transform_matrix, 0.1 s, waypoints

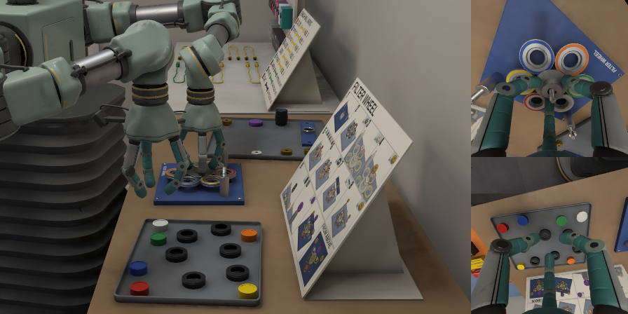R 412 -329 132, 0 0 -100, 50 87 0, 37, tips 0 -27 146, 23 13 147, -23 13 147. L 415 6 48, -1 3 -100, -98 22 1, 39, tips 0 31 147, 21 -11 146, -24 -14 147. Base. Camera 753 -1381 573, -17 93 -33, 98 19 1
right matrix: -0.867 0.499 0.002 0.412 0.499 0.867 0.002 -0.329 -0.001 0.003 -1.000 0.132; gripper: 0.037; thumb: 0.000 -0.027 0.146; index: 0.023 0.013 0.147; middle: -0.023 0.013 0.147
left matrix: -0.218 -0.976 -0.006 0.415 -0.975 0.218 0.030 0.006 -0.028 0.013 -1.000 0.048; gripper: 0.039; thumb: 0.000 0.031 0.147; index: 0.021 -0.011 0.146; middle: -0.024 -0.014 0.147
base: 0.000 0.000 0.000

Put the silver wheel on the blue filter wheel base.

right matrix: -0.874 0.487 0.002 0.411 0.487 0.874 -0.004 -0.329 -0.004 -0.002 -1.000 0.132; thumb: 0.000 -0.026 0.147; index: 0.023 0.014 0.147; middle: -0.023 0.014 0.147
left matrix: -0.219 -0.976 -0.007 0.416 -0.975 0.218 0.030 0.005 -0.028 0.013 -1.000 0.048; gripper: 0.050; thumb: 0.000 0.032 0.147; index: 0.032 -0.018 0.146; middle: -0.028 -0.016 0.147
